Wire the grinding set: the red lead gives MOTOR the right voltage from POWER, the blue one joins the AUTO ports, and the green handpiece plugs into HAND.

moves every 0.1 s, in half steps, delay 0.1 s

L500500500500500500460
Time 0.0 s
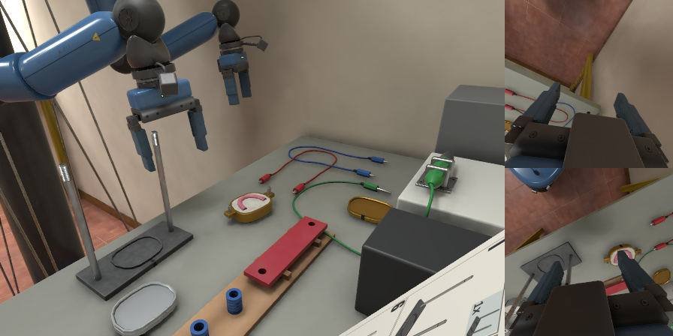C525 R464556388512599498579492561094e381519400 L490556493512599493533503594094e407522503

R498482504 L500500500502514500460
R499454508 L500500500504536498460
R501428512499500492500 L498498500507562495460
R506412515498500480500 L498498500511586495460
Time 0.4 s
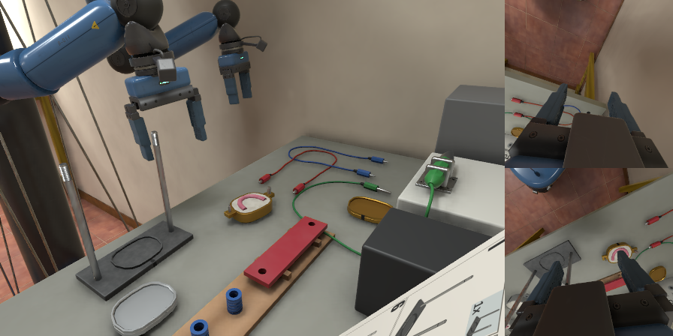C525 R464547389514599498579490561094e383519400 L490556493512599493557499582057e407522503

R506406513499502472500 L498500500511598493500
R503408512498506470500 L500500500511602493500
R498428504501516474500 L500498500513604492500
R491456493506526483500 L500498500513602492500
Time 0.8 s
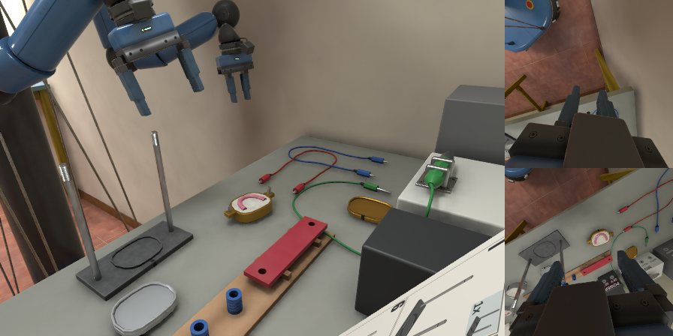C525 R465528392534594495579474556094e380520401 L490556493512599493598489519032e407522503

R488476483511532489500 L500500500513602492500
R487488479511534493500 L500500500513604492500
R485494480511534495500 L500500500513604494500
R484498482512534497500 L500500500513604494500
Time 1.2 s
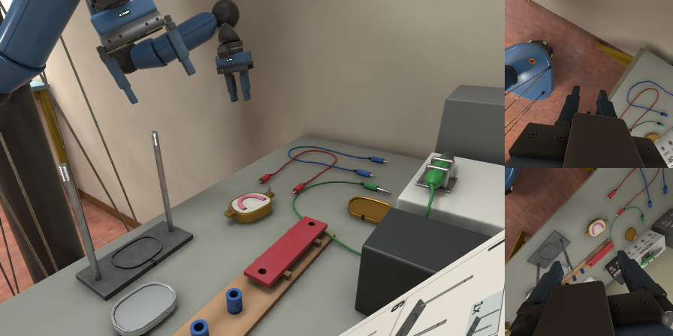C525 R462524388539592493588465532094e377520400 L490556493512599493581486443032e407522503

R484500482512534497500 L500500500513604492500
R483498480512534497500 L498500500511602493500
R483498480512532497500 L498498500513602492500
R484500482511532495500 L500498500513602492500
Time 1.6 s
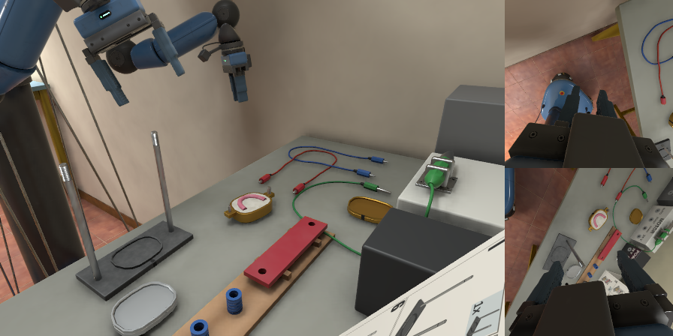C525 R458524383540591492592460505094e374521400 L490556493512599493515491402032e407522503

R484500482513534494500 L500500500513604494500
R483500480514534496500 L500500500513604494500
R483500480512532497500 L500500500511592493500
R484498482512532497500 L500500500509574495500
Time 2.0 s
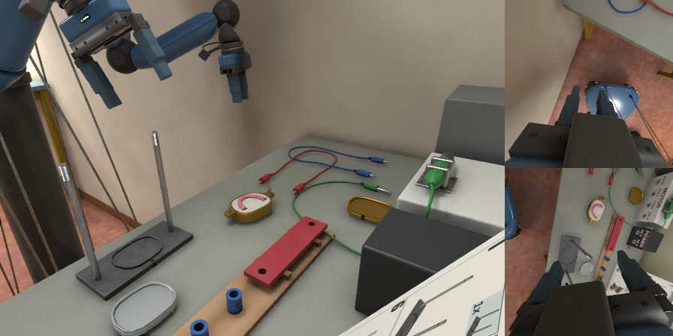C525 R455524379541591490588458478094e371522400 L490556493512599493443501418032e407522503

R484498482514534496500 L497500494507556491500
R484500482514534496500 L496502482504538485500
R483500480514532496500 L493504475504530481500
R482498480514532496500 L490504471504530479500
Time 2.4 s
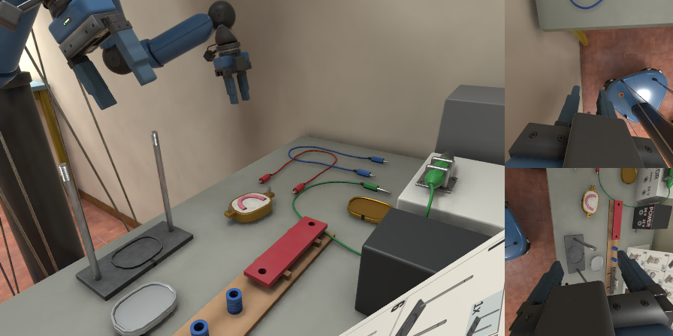C525 R451524375541590489577459452094e368522399 L490557490519598492419511442032e402523503

R482498480514532496500 L488506469504530483500
R484500482516532496500 L486506467503532488500
R486500482516534496500 L486508465501534494500
R486500482514534496500 L486508465502536498500
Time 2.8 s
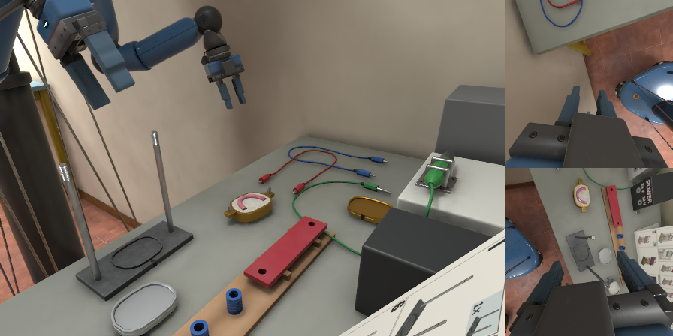C525 R447524371541590489561464429094e366522399 L486558483526596488409521464032e395523504

R484500482514532496500 L484508464498536502500
R484500484514530496500 L482508466497536506500
R488500485512524499500 L482506466495534509500
R491500489510518499500 L482506466493534511500
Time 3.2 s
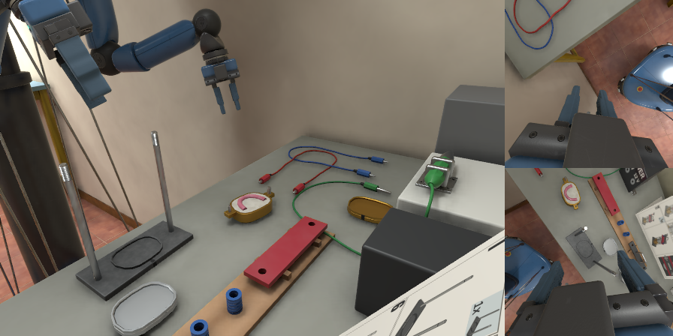C525 R444524367541590489542470414094e365523399 L483560475519596480402517490032e396523503

R495498493506512499500 L482506468491534513500
L482506470492532515500
R500500500 L483506472490530515500
L480508470488532514500
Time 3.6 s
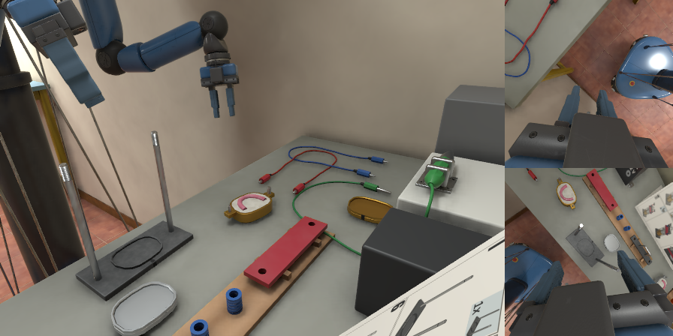C525 R443524366541591489537473411094e365523399 L479562468502596471401506514032e401523502

L480508470487530512500
L482508470487528512500
L485510474489524509500
L487516479491516505500
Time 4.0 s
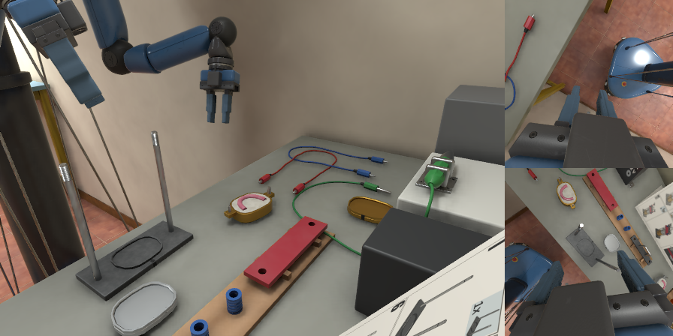C525 R443524366541591489538473412094e364523399 L475564462487592464406500535032e405522501

L492514487494508503500
hold
hold
L500498500500500500500
hold
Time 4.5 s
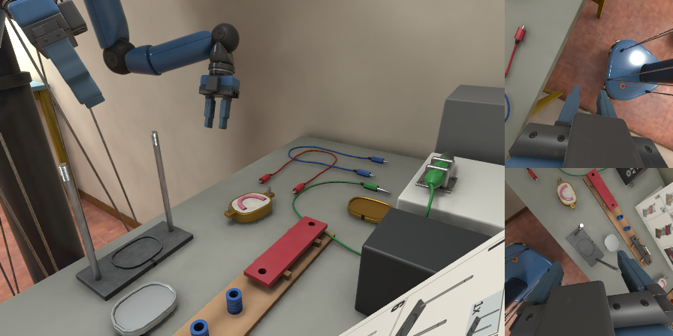C525 R443524366541591489538473412094e365523399 L473566460484591462408500538032e406522501

hold
B503501498
B508501495
B514502491
B518503488
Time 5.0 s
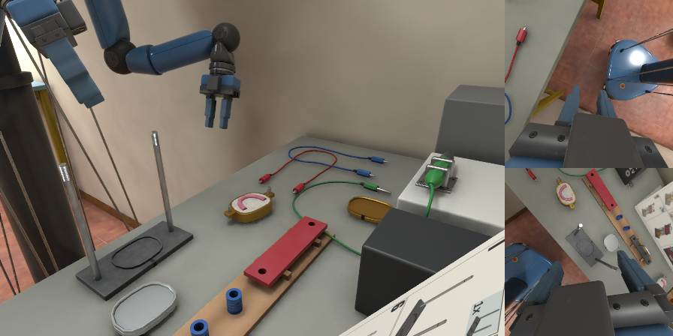C525 R444524365541590489537472411094e367523398 L475565458484591462408500539032e409522500

B523504486
B527504483
B530505480
B532505479
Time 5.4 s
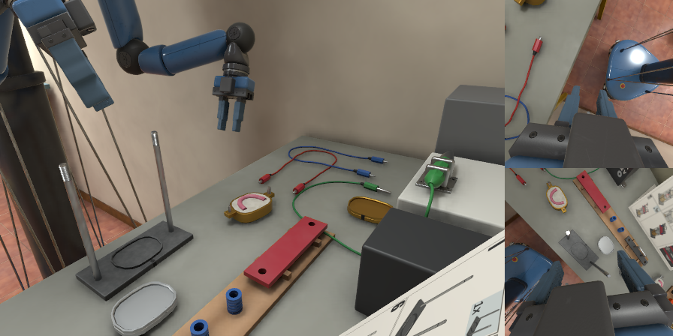C525 R450524358540591487532473409094e375523395 L486566450482591463410500543032e423522494

B535505478
B537505476
B537506475
B537506476
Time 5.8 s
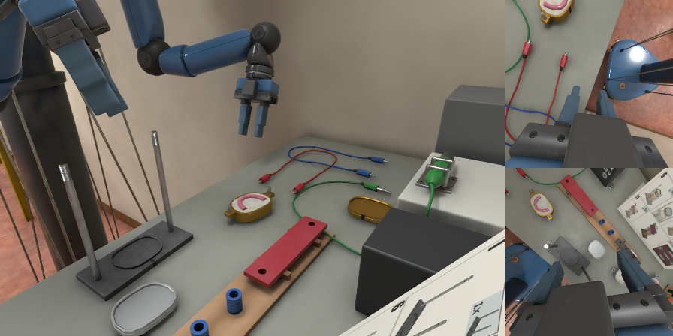C525 R457524350540591484527472408094e383523391 L498565439480591464413500549032e436522488

B536505477
B535505478
B533505478
B530505480
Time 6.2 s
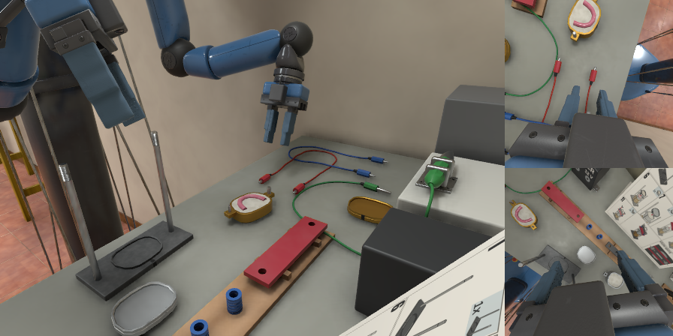C525 R466524337538591481519473406094e396523384 L514566423477591466417500556032e458522476

B526504483
B522503486
B518503488
B513502491
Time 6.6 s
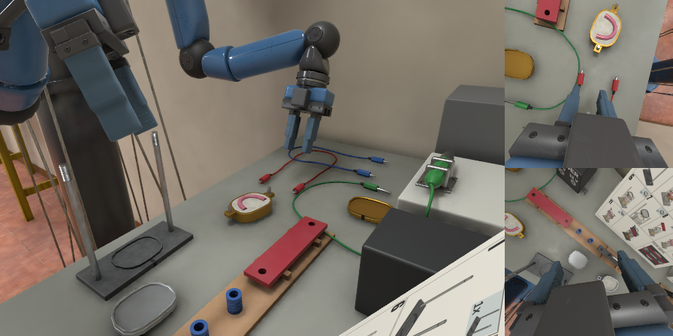C525 R471524329537591480514473405094e403523380 L523566412475591467420500560032e469522468

B508502495
hold
hold
hold
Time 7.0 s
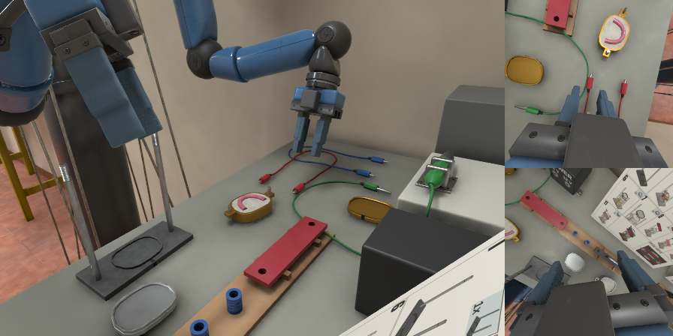C525 R472524327537591479513473405094e404523380 L526566409475591468421500561032e471522467

hold
hold
hold
L504520500
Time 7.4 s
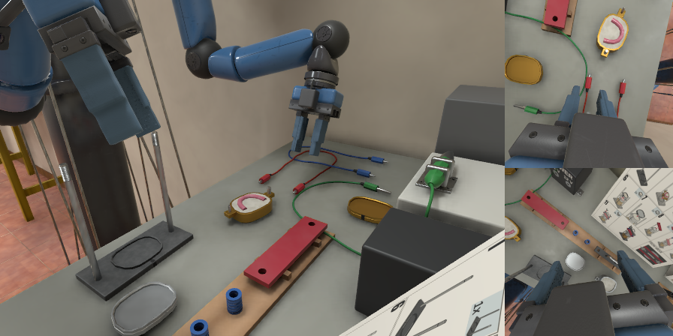C525 R471524327537591479513473405094e404523380 L525565410475591468421500561032e471522467

L506538501
L504538503
L504530502
L502518502
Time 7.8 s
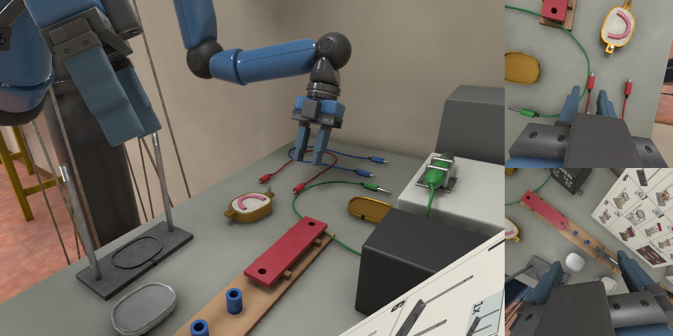C525 R472524327537591479513473405094e404523380 L526573410475591468421500561032e471522467

hold
hold
hold
L498502498
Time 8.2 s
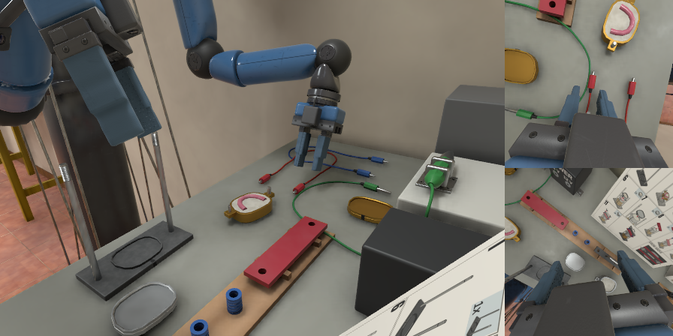C525 R472524327537591479513473405094e404523380 L526574410475591468421500561032e471522467

L498506498
hold
hold
hold
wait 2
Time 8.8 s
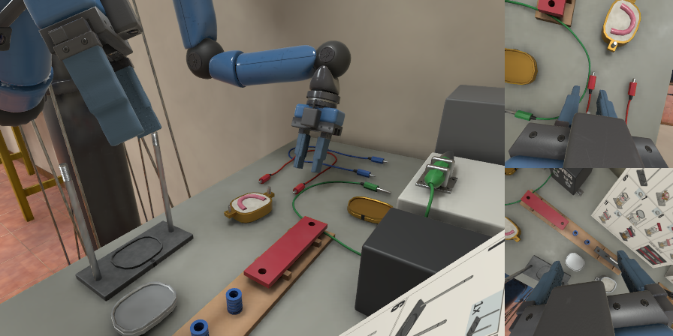C525 R471524327537591479513473405094e404523380 L526575410475591468421500561032e471522467

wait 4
L491514495500498500492
L485530492498498500500
L485534492
L487530491
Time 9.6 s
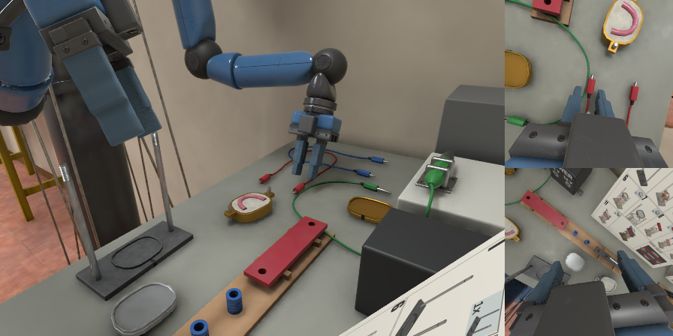C525 R471524327537591479513473405094e404523380 L524580408475591467420500560024e469523468

L491522493
L495516495500498500500
hold
hold
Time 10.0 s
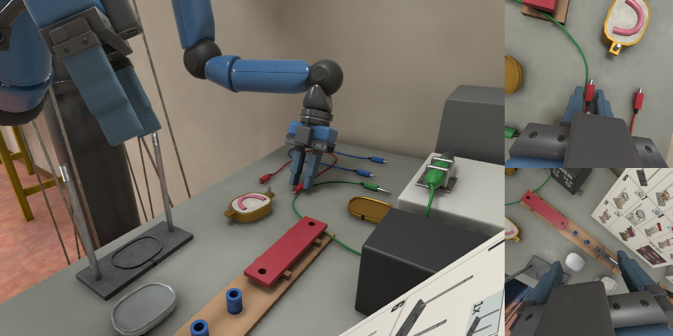C525 R472524327537591479513473405094e404523380 L523584407475591467420500560024e469523468

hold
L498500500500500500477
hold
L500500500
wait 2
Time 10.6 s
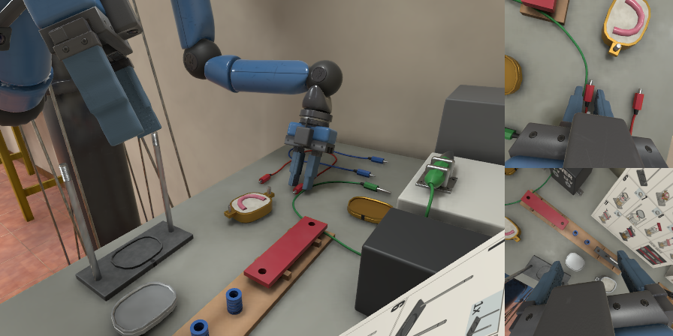C525 R471524327537591479513473405094e404523380 L522584407475591466420500560014e469523468

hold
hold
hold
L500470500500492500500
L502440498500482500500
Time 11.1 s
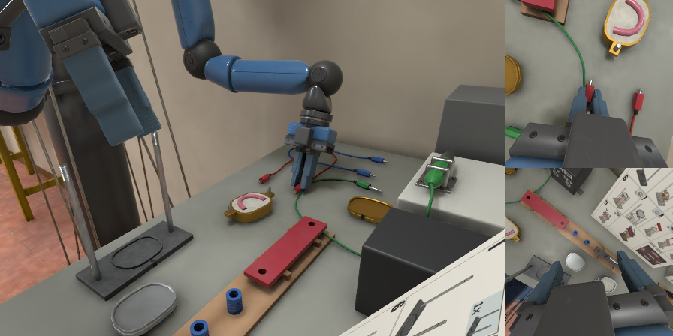C525 R471524327537591479513473405094e404523380 L522583407476591466419500559013e468523468

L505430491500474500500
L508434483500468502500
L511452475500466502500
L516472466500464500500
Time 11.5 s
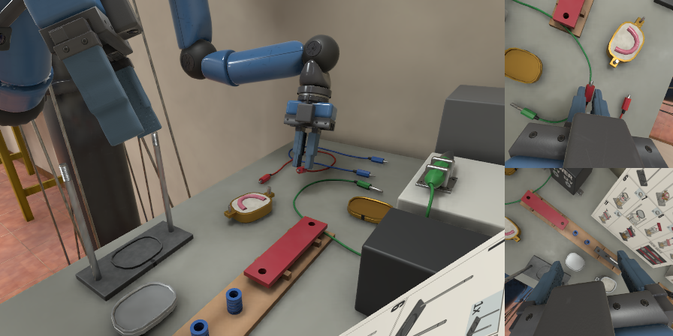C525 R471524327537591479513473405094e404523380 L524569404483591462409500540011e467523469

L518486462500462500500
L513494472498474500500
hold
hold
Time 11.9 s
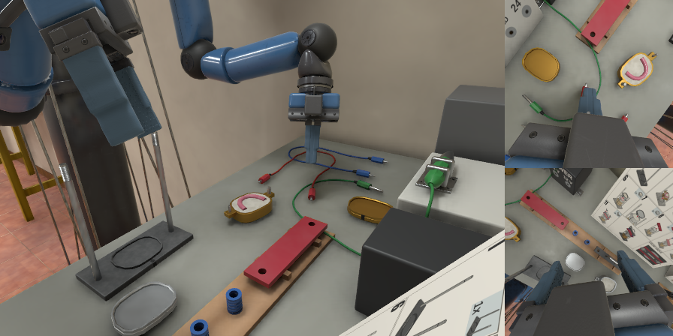C525 R472524327537591479513473405094e404523380 L527566398492591459402500519000e467523468

hold
L504520516502502500532
L510538529504506500500
L512540531504506500500
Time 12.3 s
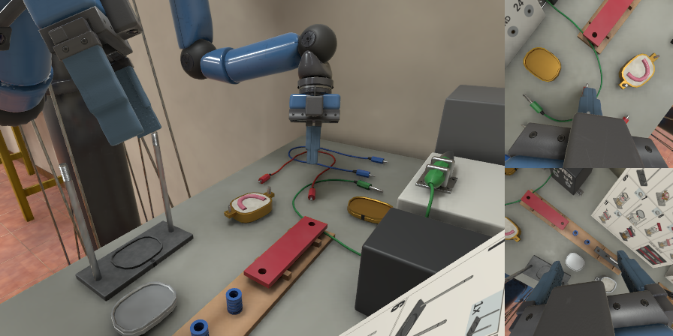C525 R471524327537591479513473405094e404523380 L527569400491591460402500521000e467523469

L509532525502506498500
L504518516
hold
L500500500
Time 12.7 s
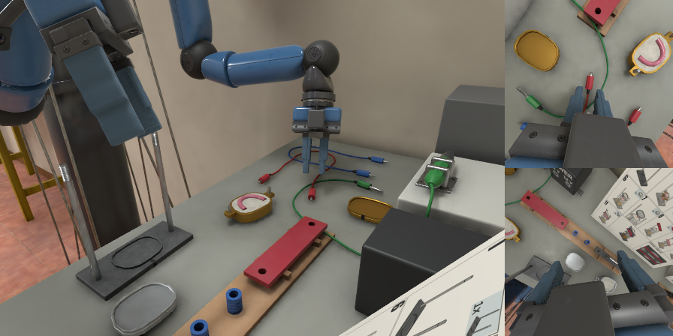C525 R472524327537591479513473405094e404523380 L529575405491592461403500524032e467523469

hold
L500500500
hold
hold
L497516492502500500491
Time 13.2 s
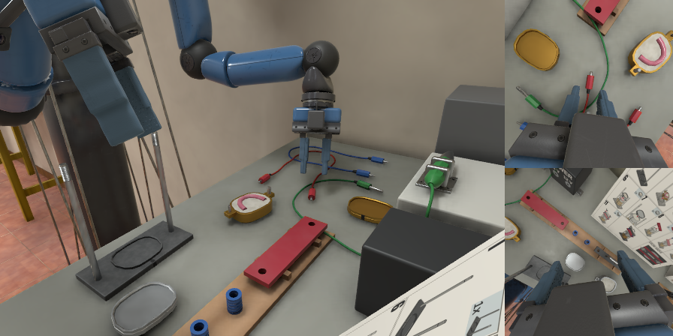C525 R472524327537591479513473405094e404523380 L529575404491592461403500524032e467523469

L494532485504498500500
L496534484
L496532486
L499524490
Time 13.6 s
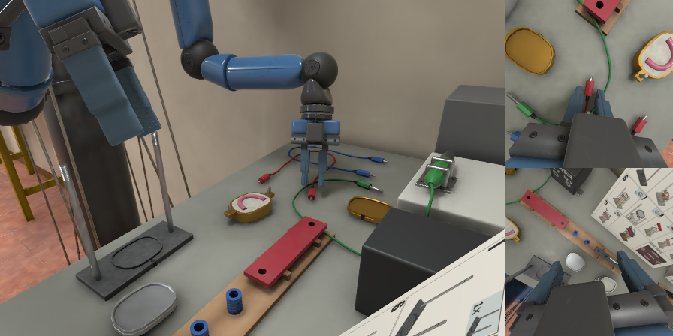C525 R471524327537591479513473405094e404523380 L528582401491593463403500523023e467523468

L499516494
hold
hold
L500498500500500500477
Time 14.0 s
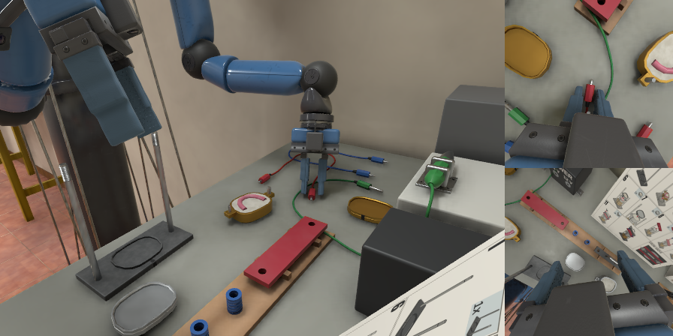C525 R471524327537591479513473405094e404523380 L528584400491592463403500523023e468523468

hold
L500500498
hold
hold
hold
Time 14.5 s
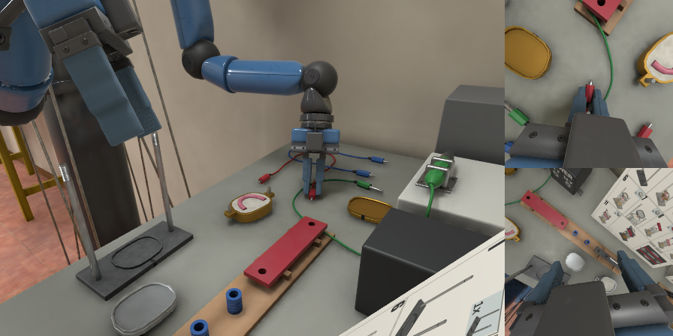C525 R471524327537591479513473405094e404523380 L528584400491592463403500523014e468523468

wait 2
L500470502500492500500
L502438500500482500500
L505428489500472500500
L508432479500466500500
